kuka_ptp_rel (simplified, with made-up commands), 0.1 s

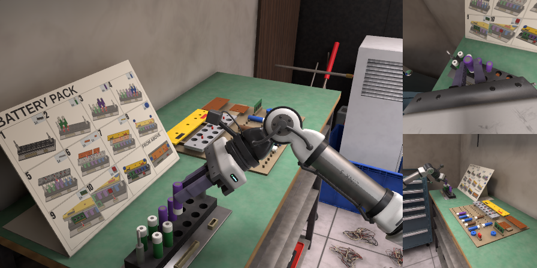R joints -90 58 70 113 148 73 -34, 758 369 127, 72 38 -58, 46 -89 -2, 17. Torso joints 621. Base. Camera 503 918 557, 33 -83 -45, -93 -37 0

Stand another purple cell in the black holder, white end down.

PTP_REL {A1 -0.51, A2 -1.30, A3 1.10, A4 -0.28, A5 1.25, A6 -1.10, A7 0.27}
GRIP(8.9)
